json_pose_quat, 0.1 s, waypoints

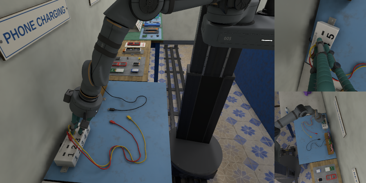R 471 -561 66, 7 -44 -90, -92 33 -23, 19. Base. Camera 837 -206 588, -77 -20 -61, -23 97 -3
{"arm": {"position": [0.471, -0.561, 0.066], "rotation": [0.095, 0.542, -0.809, 0.207], "gripper": 0.019}, "base": [0.000, 0.000, 0.000]}

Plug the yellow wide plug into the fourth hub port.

{"arm": {"position": [0.471, -0.559, 0.066], "rotation": [0.098, 0.538, -0.809, 0.215], "gripper": 0.000}}
